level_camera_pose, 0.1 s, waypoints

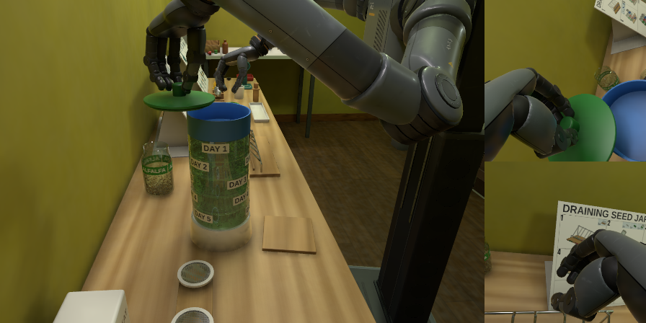R -40 246 1036, -21 91 -36, -94 -9 32, 23, tips 16 27 123, 25 66 125, 6 66 125, -14 67 121. L -102 131 583, -7 100 -1, 74 5 -67, 15, tips 17 -31 123, 25 -62 125, 6 -63 125, -13 -57 121. Base. Camera 1273, 0 43 90, 100 -1 0
R490561509479591464406491532023t500500500i500500500m500500500r500500500 L474533396493600499574505433015t500500500i500500500m500500500r500500500 B500500500

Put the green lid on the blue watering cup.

R490561509479591464405491531023i500501500m500500499 L489534406493600500573505432001t503483495i499512496m500507497
